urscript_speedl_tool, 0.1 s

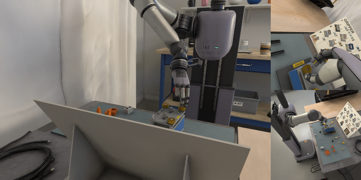R 170 255 655, -1 100 1, -7 1 -100, 29, tips 12 19 105, 20 60 106, 6 60 105, -8 34 55. Base. Camera 1146, 0 31 95, 100 0 0

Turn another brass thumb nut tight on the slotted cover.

speedl(in_tool([-0.006, 0.003, -0.001, 0.00, -0.02, -2.06]), a=5)
rq_move(163)
set_thumb([0.000, 0.000, 0.000])
set_index([0.000, 0.000, 0.000])
set_middle([0.000, 0.000, 0.000])
set_ring([0.000, 0.000, 0.000])
set_base([0.000, 0.000, 0.00])
